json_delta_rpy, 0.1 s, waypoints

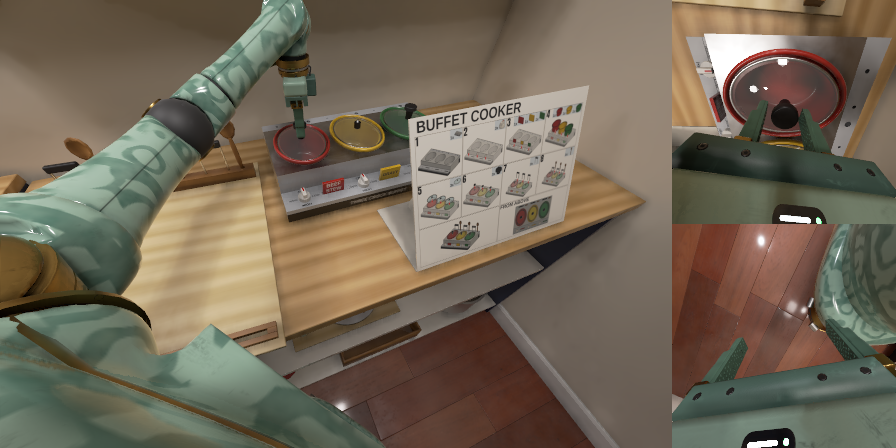R 83 -324 407, -26 0 -97, -1 100 0, 110. L 609 404 1004, 0 0 -100, 79 61 0, 44. Base. Head 30 50. Camera 157 39 1309, 56 32 -77, 50 -87 0

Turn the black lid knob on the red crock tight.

{"right": {"position": {"x": -0.6, "y": 0.9, "z": -0.9}, "rotation": {"roll": 0.0, "pitch": 0.0, "yaw": 0.1}}, "left": {"position": {"x": 0.5, "y": 0.1, "z": -0.4}, "rotation": {"roll": 0.0, "pitch": 0.1, "yaw": 6.6}}, "base": {"forward": -0.3, "left": 0.3, "turn_left": 0.0}, "head": {"pan": -0.6, "tilt": -0.1}}
